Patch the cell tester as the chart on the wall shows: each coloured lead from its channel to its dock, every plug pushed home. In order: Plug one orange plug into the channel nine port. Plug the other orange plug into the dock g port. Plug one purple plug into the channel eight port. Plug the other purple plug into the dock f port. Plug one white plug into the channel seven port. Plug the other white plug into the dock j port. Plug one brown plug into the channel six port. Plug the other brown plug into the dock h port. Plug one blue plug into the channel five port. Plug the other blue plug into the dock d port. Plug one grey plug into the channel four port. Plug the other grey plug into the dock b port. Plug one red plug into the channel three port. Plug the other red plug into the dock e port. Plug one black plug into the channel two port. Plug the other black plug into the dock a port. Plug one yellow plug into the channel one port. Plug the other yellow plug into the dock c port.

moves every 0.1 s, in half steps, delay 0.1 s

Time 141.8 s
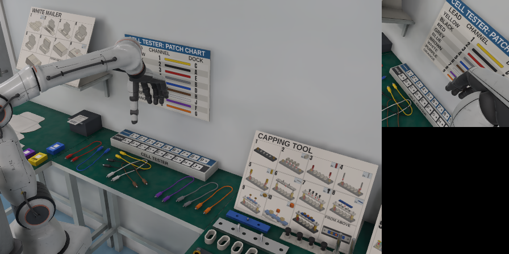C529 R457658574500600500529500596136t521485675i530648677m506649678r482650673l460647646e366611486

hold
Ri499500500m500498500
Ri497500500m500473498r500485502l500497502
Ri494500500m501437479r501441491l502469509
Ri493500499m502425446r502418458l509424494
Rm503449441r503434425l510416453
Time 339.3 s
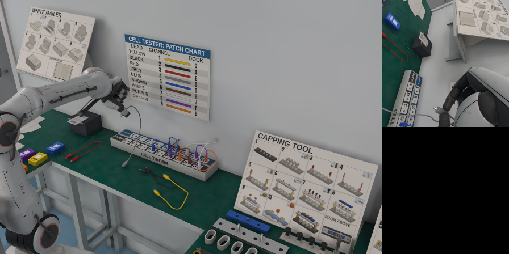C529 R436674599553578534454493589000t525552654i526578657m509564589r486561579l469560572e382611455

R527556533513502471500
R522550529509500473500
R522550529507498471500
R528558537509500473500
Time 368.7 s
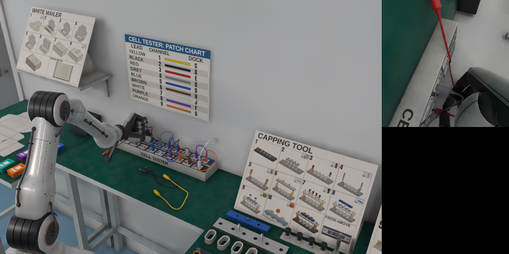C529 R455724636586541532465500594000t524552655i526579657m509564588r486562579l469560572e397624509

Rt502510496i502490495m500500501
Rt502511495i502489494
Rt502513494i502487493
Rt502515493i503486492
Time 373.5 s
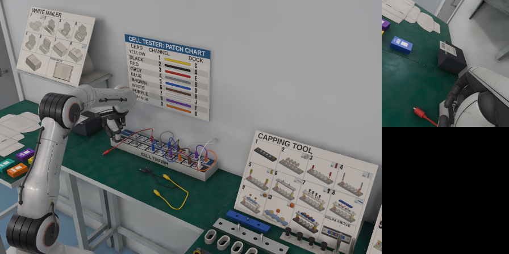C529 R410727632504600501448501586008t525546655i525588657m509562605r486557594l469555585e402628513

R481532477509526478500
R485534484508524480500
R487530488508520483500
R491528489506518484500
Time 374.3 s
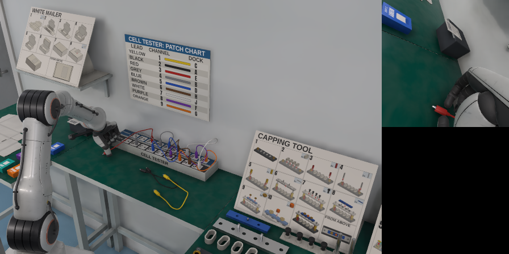C529 R406739627526596507474500597009t525545655i525588657m509562605r486557594l469555585e391621504

hold
R500498497
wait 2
R501500499
hold
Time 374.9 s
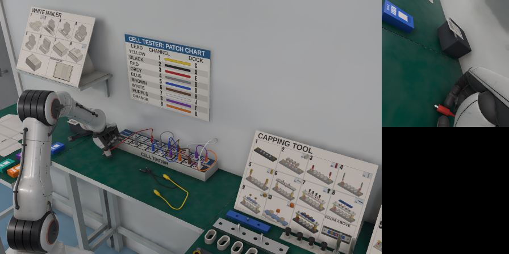C529 R406741627527596508474500597009t525545655i525588657m509562605r486557594l469555585e391621504

R501500499
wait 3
Rt500506500i501494500
hold
Ri501494500
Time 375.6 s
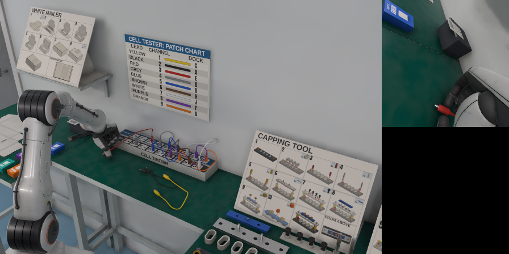C529 R406741627527596508474500597009t525545655i525588657m509562605r486557594l469555585e391621505

Rt500503500i500494500
Rt500498500i500499500
Rt500501498i500496497m500500499r500500499l501501499
Rt501506496i501493495m500500495r500500496l501501496
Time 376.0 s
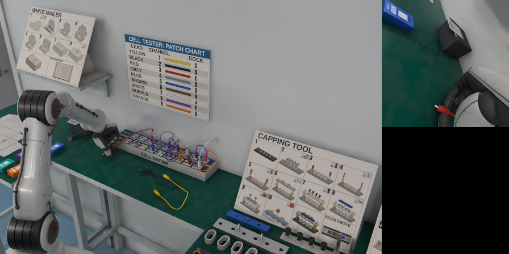C529 R406741627527596508474500597000t525550655i526581658m509562605r486557594l469555585e391621505

Rt501510495i501490495
Rm500500495r500500496l501501496
Rt501510496i502491496m500500496r500500496l501501496
Rm500500496r500500496
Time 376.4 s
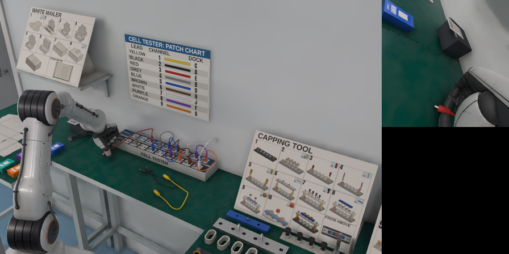C529 R406741627527596508474500597000t525551653i526579656m509562600r486557590l470556580e391621505

Rm500500496r499501496l500501497
Rm500500496r499501496l500501497
Ri501490495m500500496r500501496l500501497
Rm500500496r500501496l500501497
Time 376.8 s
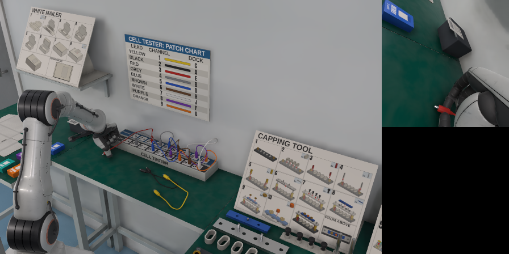C529 R406741627527596508474500597000t524551653i527579656m509562595r486558585l470558576e391621505

hold
R500496497m500502498r499502498
R500492497
R499484499
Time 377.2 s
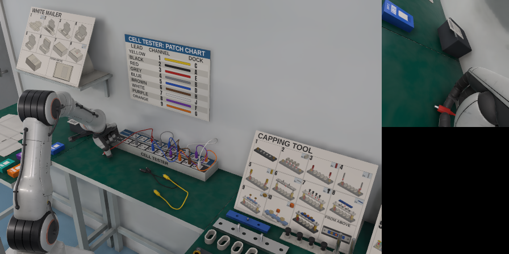C529 R406741627527596508474500597000t524551653i526579656m509563590r486559580l469559573e391621504

R500472500
R501464499
R501460499
R500470497
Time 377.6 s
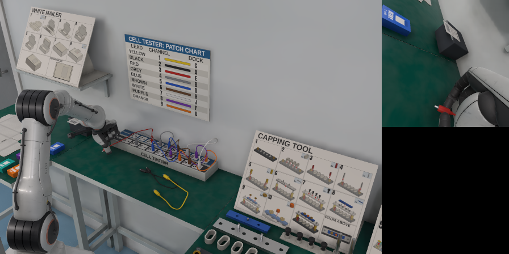C529 R406736627527596508474499596000t524551653i526579656m509564589r486560580l469559573e391620502

hold
hold
hold
hold
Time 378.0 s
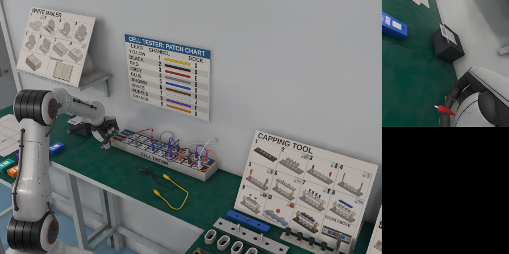C529 R406732627527596508474500597000t524551653i526579656m509564589r486560580l469559573e391619501

R505464491504500498500
R509428484510502498500
R513394477518500495500
R516382471524498492500
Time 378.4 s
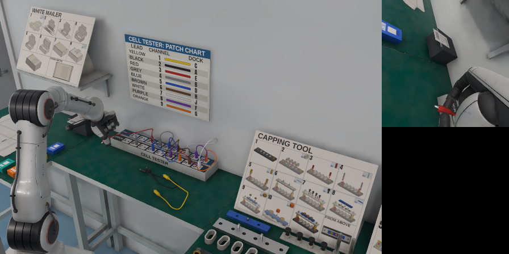C529 R407722625528595513474494596000t524551653i526579656m509564589r486560580l469559573e390617495

R517384467529496486500
R523396464532494480500
R537430458527496476500
R550460451522502474500
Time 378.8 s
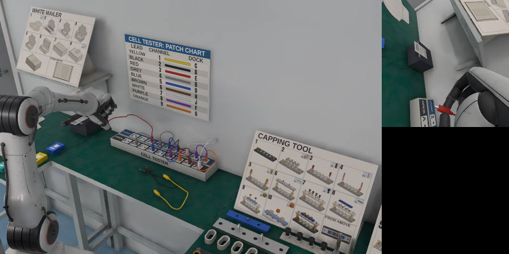C529 R412698619538586535469476592000t524551653i526579656m509564589r485560580l469559573e387611474

R564484445519506471500
R576498442514508467500
R580516446507512463500
R577532455500514462500
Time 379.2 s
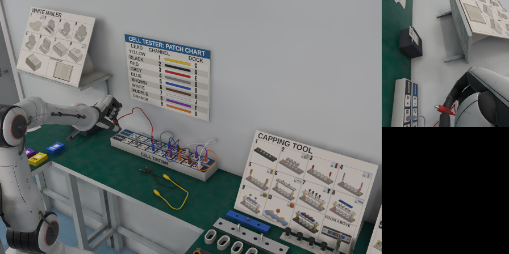C529 R426693608557569545466470589000t524551653i526579656m509564589r485560580l469559573e385610460

R579548462493516461500
R589562463484520458500
R598574471477524460500
R603574492476524470500
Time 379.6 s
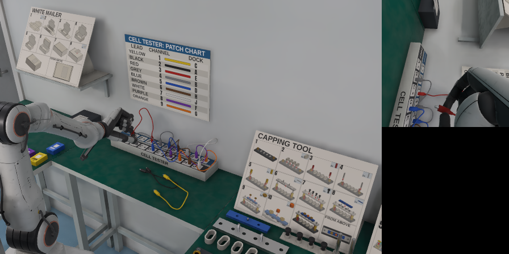C529 R445703600579552532471485595000t524551653i526579656m509564589r485560580l469559573e386610463

R601568517481522482500
R584554545488516492500
R566546555494510497500
R546536548499506499500
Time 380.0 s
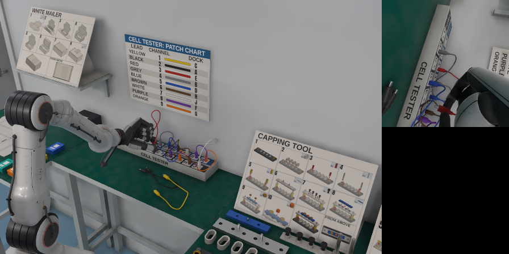C529 R466716605588545515484500599000t524551653i526579656m509564589r485560580l469559573e393613485

R530526533
R512512517
hold
hold
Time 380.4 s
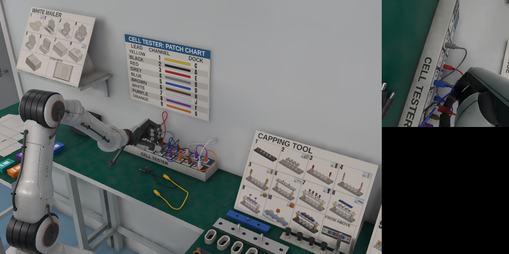C529 R471720611588545513486500599000t524551653i526579656m509564589r485560580l469559573e397618496

hold
hold
R500486497
R500474497
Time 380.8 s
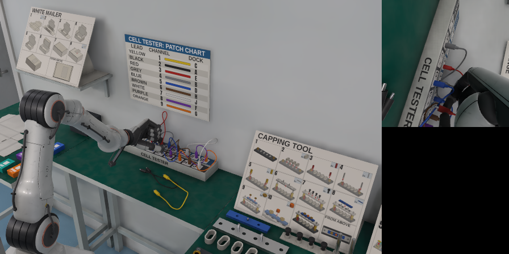C529 R471720611588545513485500599000t524551653i526579656m509564589r485560580l469559573e397618496

R502468504
R506470511
R511484518
R514500521
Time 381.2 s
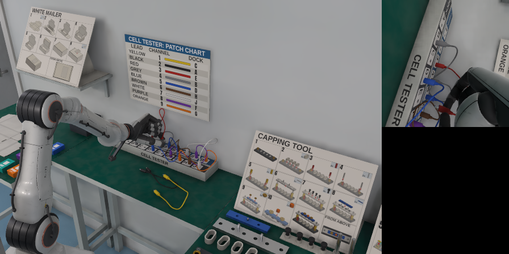C529 R472714612588545513485500599000t524551653i526579656m509564589r485560580l469559573e396617494

R509518514
R504528504
R500530497
R498524496
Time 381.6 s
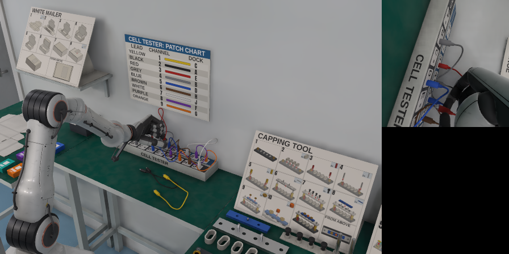C529 R474719615588545513486500599000t524551653i526579656m509564589r485560580l469559573e398619498

R498512496
hold
hold
R500498500
R499500499
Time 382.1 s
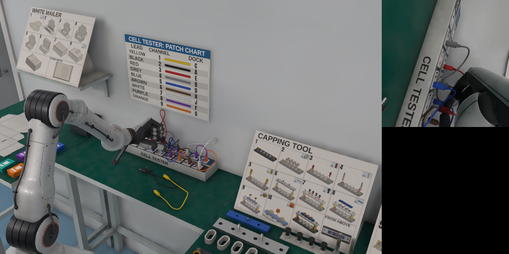C529 R473722615588545513485500599000t524551653i526579656m509564589r485560580l469559573e399620500

R498506493
R497512489
R498512490
R498506493
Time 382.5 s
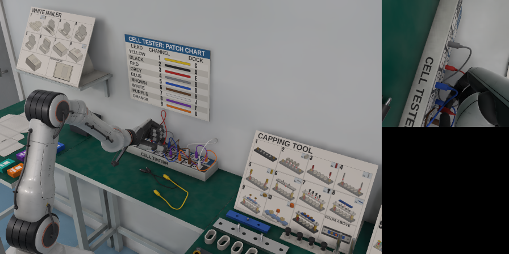C529 R473723614588545513485500599000t524551653i526579656m509564589r485560580l469559573e399620500

R497502492
R497500489
R498498490
R500498494
